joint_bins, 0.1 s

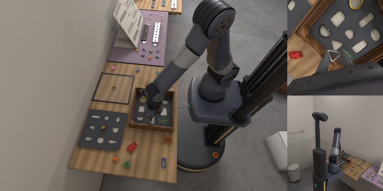R joints -30 36 107 1 36 56, 376 187 78, 0 1 -100, -43 -90 -1, 38. Torso joints 525. Base. Camera 382 596 871, 6 -56 -83, -99 -12 1

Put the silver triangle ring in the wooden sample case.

129 135 129 129 119 130 75 128 128 128 128
